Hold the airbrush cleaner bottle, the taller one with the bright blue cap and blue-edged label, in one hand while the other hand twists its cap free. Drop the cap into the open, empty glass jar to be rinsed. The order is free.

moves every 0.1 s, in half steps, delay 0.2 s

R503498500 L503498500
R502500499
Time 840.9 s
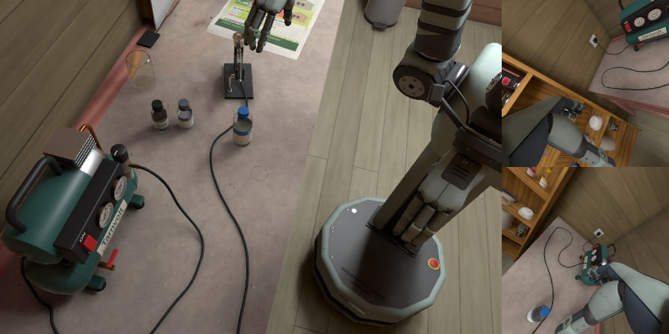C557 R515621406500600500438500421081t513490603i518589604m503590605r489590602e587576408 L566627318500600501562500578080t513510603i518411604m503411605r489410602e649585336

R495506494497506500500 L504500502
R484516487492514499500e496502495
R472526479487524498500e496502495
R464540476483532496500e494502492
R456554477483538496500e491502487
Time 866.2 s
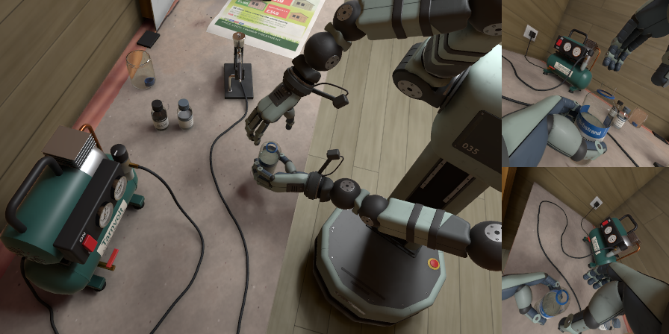C557 R518664379500600500413500451070t513498604i518580605m503581605r489581602e596582380 L517691381448517584585501552041t513490604i517437605m504436605r490436602e620664317

R510550487512500505500t500502500i500497500m500499500r500498500e492518470
R511554488512500505500t500505500i500494500m500495500r500495500e488514476
R509550495508498503500t500505500i500494500r500495500e480512486
R506542500t500505500i500494500m500495500r500495500e475506498
R503530503501500502500t500505500i500494500m500495500r500495500e476504502
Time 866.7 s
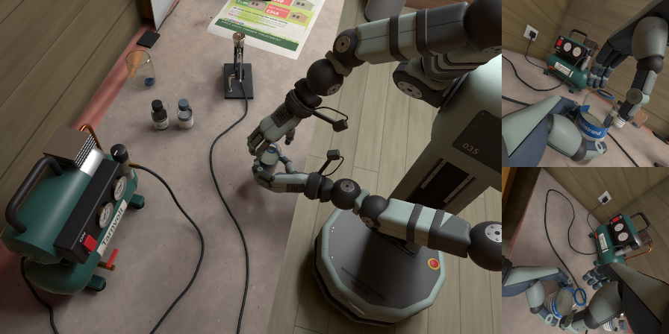C557 R520676377497599510413502450063t513501604i518576605m503578605r489578602e594585374 L517691380448517584585501552041t513490604i517437605m504436605r490436602e620664318

R503516503t500505500i500494500m500495500r500495500e483502499
R504506502t500505500i500495500m500495500r500495500
R504500499t500505500i500495500m500495500r500495500
Rt500505500i500495500m500495500r500495500
R503498500t500505500i500495500m500495500r500495500
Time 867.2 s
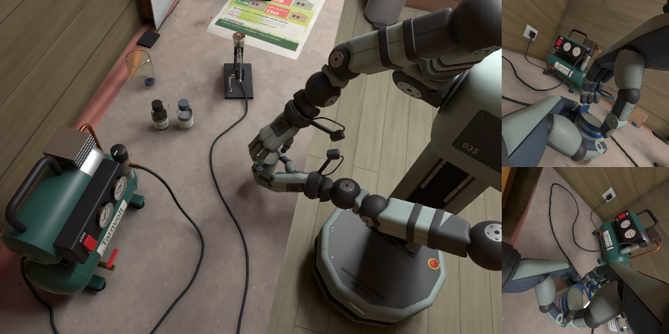C557 R520682377496599511413502450049t513508604i518568605m503571606r489570602e590586374 L517691381448517584585501552041t513490604i517437605m504436605r490436602e620664318

Rt500504500i500495500m500498500r500495500
Rt500505500i500498500r500495500
Rt501514498i500494499m500496499
Rt501522496i500489498m501494498
Rt501522495i499488497m501493498r500497499
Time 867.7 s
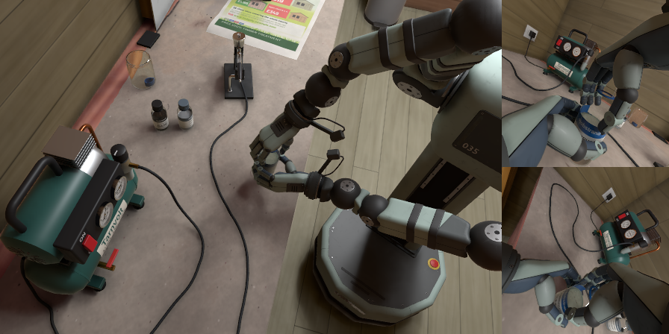C557 R520682377496599511413502450042t513511605i518564605m503568606r489563602e590587374 L517691381448517584585501552041t513490604i517437605m504436605r490436602e620664318

Rt501523495i499486497m501490498r500496499
Rm500490498
hold
Rm500491498 Lt501476496m500507498
Lt500481497i500509498m500506498r500503499
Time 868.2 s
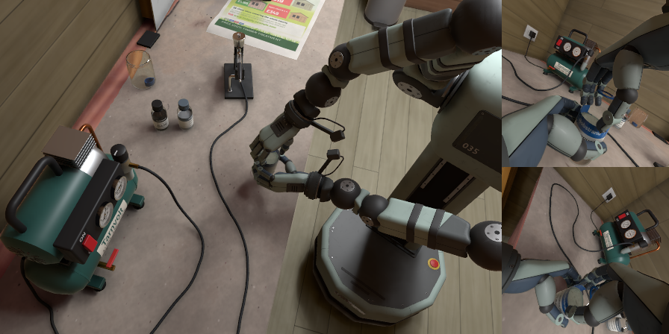C557 R520682377496599511413502450039t514513604i518562605m503567605r489563602e590587374 L517691381448517584585501552041t513490604i518437605m504436605r490436602e620664318

Lt500493500i500503500m500502500r500501500
Lt500501500i500499500m500499500r500499500
hold
Rt500523494 Li500499500m500499500r500499500
Lt501500500i500499500m500499500r500499500
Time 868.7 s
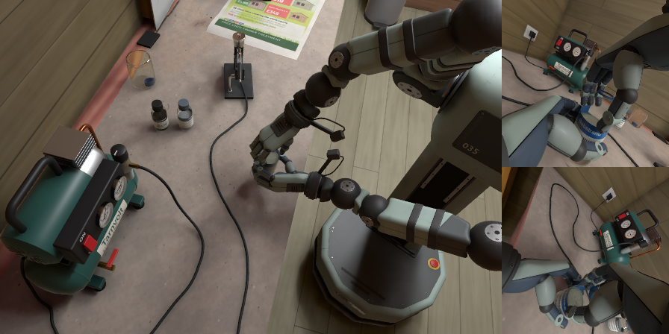C557 R520682377496599511413502450039t514513605i518562605m503566605r489562602e590587374 L517691380448517584585501552044t512492605i518436605m503435605r490435602e620664318

Lt501502500i500497500m500497500r500497500
Lt501506500i500492500m500492500r500492500
Lt500508500i500490500m500490500r500490500
Lt500504500
Lt499500500
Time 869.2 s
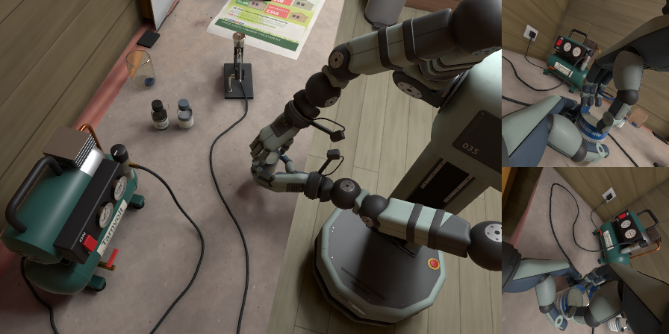C557 R520683377496599511413502450039t514513604i518562605m503566605r489563602e590587374 L517691380448517584585501552053t513496605i518431605m503430606r490430602e620664318

Rt499523495r501497500 Lt500498500
Lt500501500i500497500m500497500r500497500
R503498503 L507498496t500505500i500493500m500494500r500494500
R500498506 L511498488t500508500i500491500m500492500r500491500
R495498515 L519498476t500506500
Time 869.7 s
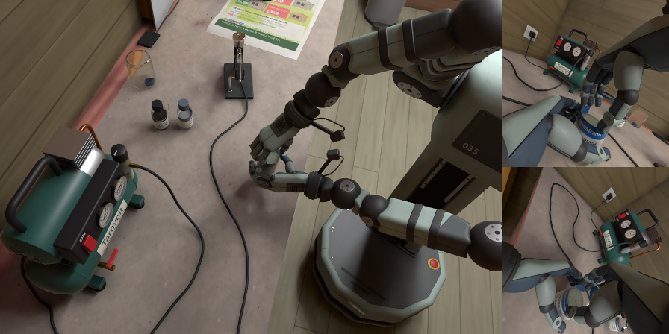C557 R520683377496599511413502450039t513513604i518562605m503566605r489563602e590587374 L517691380448517584585501552063t513499605i518423605m503423605r489423602e620664317

R488498526497500500500 L525498465
R481498540494500500500 L530496456
R478500551493500498500 L534492450
R473500557495500497500 L539482443
R471500559496500498500 L542476441
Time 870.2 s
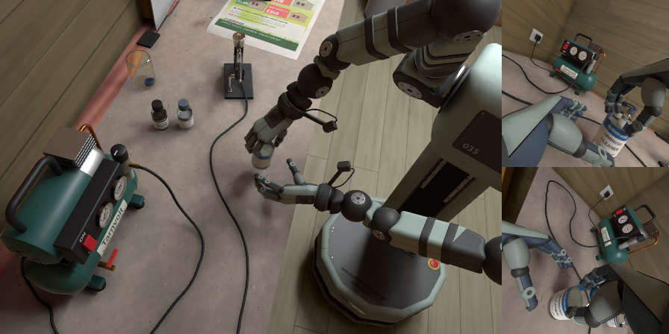C557 R516683384497600508413501450039t512513604i518562605m503566605r489563602e583585379 L523691371448517584585501553078t513506605i518415605m503416605r489415602e623662310

R473500557494500500500 L537474445
R474500556493500498500 L532476457e533484461
R475500553493500498500 L520484475
R476504546496500498500e462516530 L509490489
R485510534497500500500e467522507 L503496497
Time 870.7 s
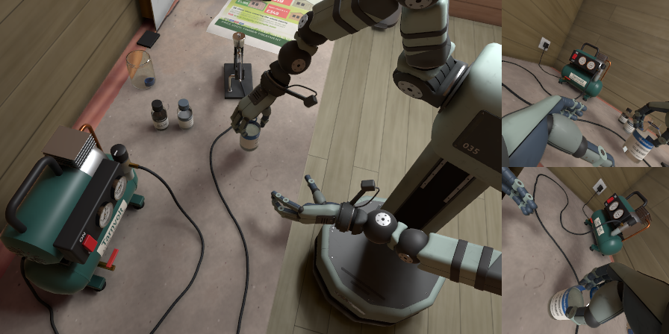C557 R508684399499600502413500450039t512513604i518562605m503566605r489563602e570584396 L531685358448517584585501553078t513506605i518415605m503416605r489415602e633656296

R491512521e472520501 L502498499502500499500
R498512510e479514500
R503512503500502500500
R506510500
R504508502i500488498m501492499r501496499
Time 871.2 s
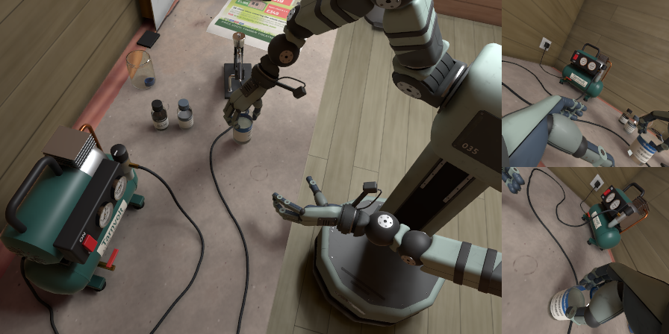C557 R504688406500600500413500450039t512513604i518562605m503566605r489563602e562587401 L531685357448517584585500552078t513506605i518415605m503416605r489415602e634656295

R503506500
hold
hold
hold
R503500500
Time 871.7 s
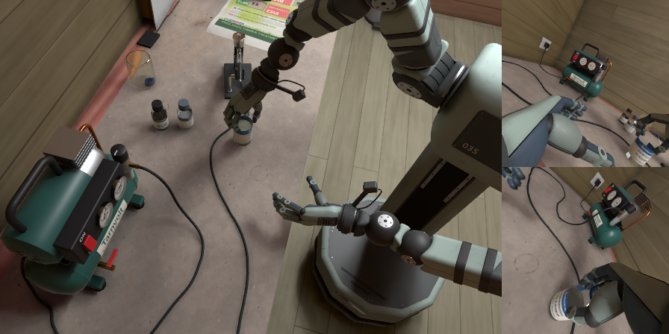C557 R504689406500600500413500451039t512513604i518562605m504566606r490563602e560589401 L531685357448517584585500552078t513506605i518415605m503416605r489415602e634656295

hold
Rt502524494m500492498
hold
Rt501518497i499491498m500494499r500497499
Rt500506500i500497500m500498500r500499500
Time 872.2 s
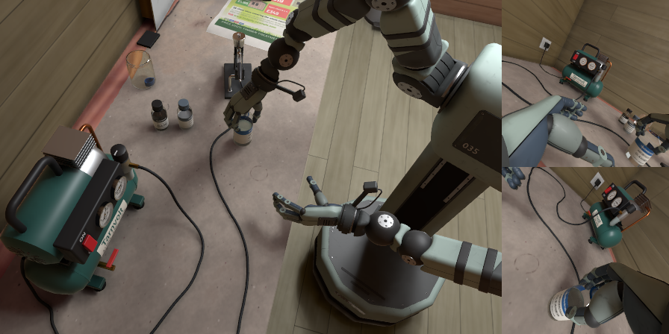C557 R504690406500600500413500451039t513513604i518561605m504566606r490563602e560589401 L532685357448517584585500552078t513506605i518415605m503416605r489415602e634656295

Rt499500500i500501500m500501500r500501500
Rt499500500
Rt500500499i500501500m500501500r500501500
Ri500501500m500501500r500502500
Rt500498500i500503500m500503500r500504500
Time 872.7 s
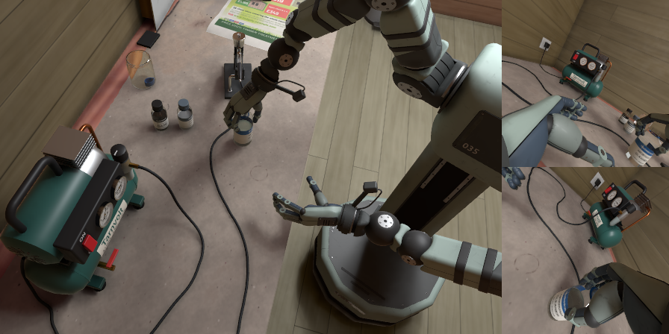C557 R504690406500600500413500451042t512510605i519563605m503568606r490564602e560589401 L531685357448517584585500552078t513506605i518415605m503416605r489415602e634656295

Rt500494500i500508500m500506500r500508500
Rt500492501i500511500m500509500r500510500
Rt500494500r500508500
Ri499505499m500503499
Ri499502500
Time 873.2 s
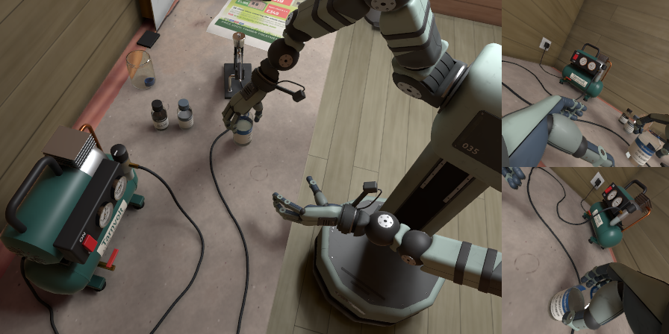C557 R504690406500600500413500451057t512504605i519572606m503575606r490573602e560589401 L531685357448517584585500552078t513506605i518415605m503416605r489415602e634656295

R503496500t500499500i499503500m500501500r500503500
R503490500t500495500i500506500m500505500r500506500
R504482502t500493500i500507500m500507500r500507500
R504468502m500505500
R504454502r500503500
R507442499
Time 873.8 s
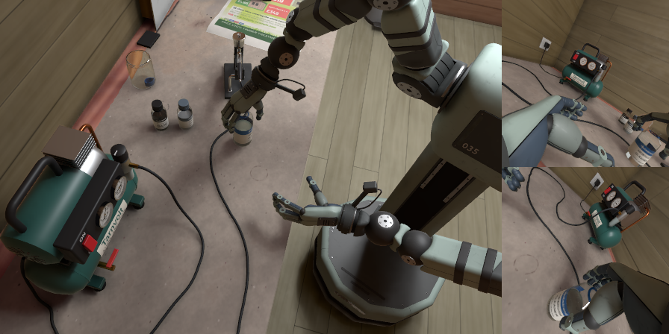C557 R504688406500600500413500451070t512498604i518581605m503581605r489581602e561588401 L531685357448517584585500552078t513506605i518415605m503416605r489415602e634656295

R516434500e541482478
R531428502e548484464
R544428502e552488456
R549436502e550492460
R545448504e538498465
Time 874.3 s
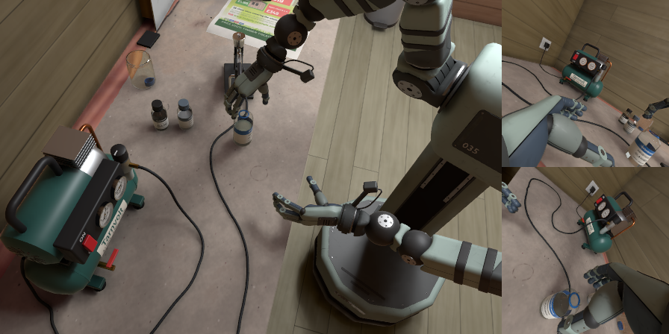C557 R508673406500600500413500451075t512495604i518583605m503583605r489584602e573582396 L531685357448517584585500552078t513506605i518415605m503416605r489415602e634656295

R531466502e523500478
R517482501e512500490
R507492502
L503498500
hold
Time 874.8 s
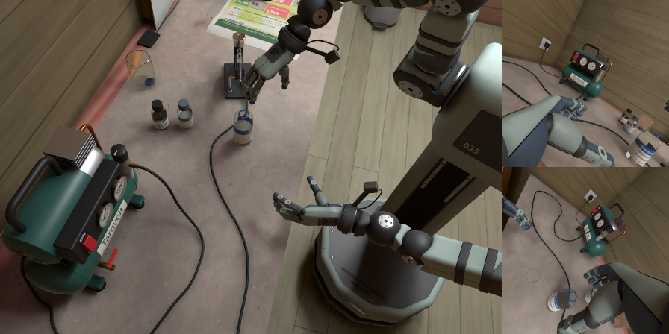C557 R517661406500600500413500450075t512495604i518583605m503583605r489584602e583581389 L532685357448517584585500552078t513506605i518415605m503416605r489415602e634656295

hold
hold
hold
hold
hold
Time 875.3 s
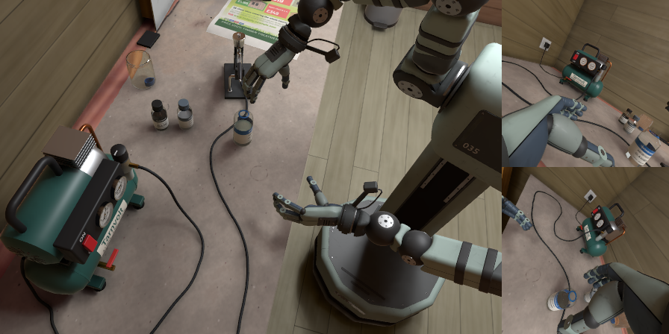C557 R517661406500600500413500451075t512495604i518583605m503583605r489584602e583581389 L532685357448517584585500552078t513506605i518415605m503416605r489415602e634656295

hold
hold
hold
hold
hold
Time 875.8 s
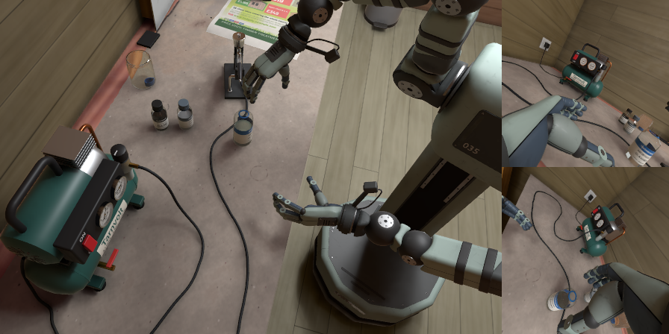C557 R517661406500600500413500450075t512495604i518583605m503583605r489584602e583581389 L532685357448517584585500552078t513506605i518415605m503416605r489415602e634656295

done
